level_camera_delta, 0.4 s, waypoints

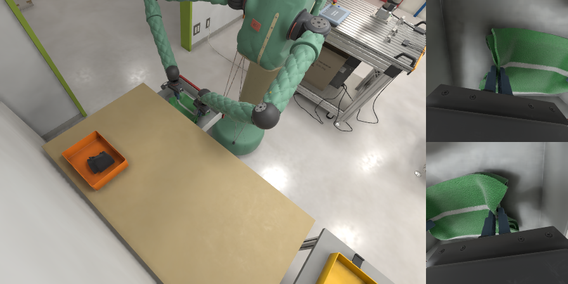R -129 1198 1058, 12 99 -10, -74 16 66, 8. L 32 1202 925, -11 99 10, -73 -15 67, 6. Base. Camera 1924, 9 86 50, 99 -10 0

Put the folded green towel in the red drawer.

R500507500500500500496 L501507500500500500498 B500500500
